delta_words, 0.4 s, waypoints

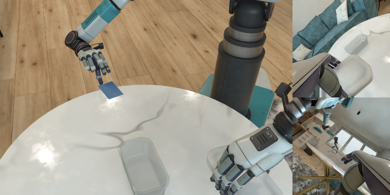R -154 642 890, 39 62 -68, 31 -79 -53, 93, tips 15 -7 122, 24 102 119, 6 103 123, -9 31 79, -19 32 71. L 190 515 374, 0 100 0, 97 0 23, 93, tips 15 10 121, 21 -99 120, 4 -96 124, -13 -95 120, -28 -93 102. Camera 1097, 0 64 77, 100 0 0

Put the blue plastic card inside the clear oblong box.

R right 7 near 11 tipaway 0 close 29t500517500i500484504m500483500r500500498l501500500 L away 1 tipaway 0 close 15t499465501i500513503m501515500r501510501l500499500
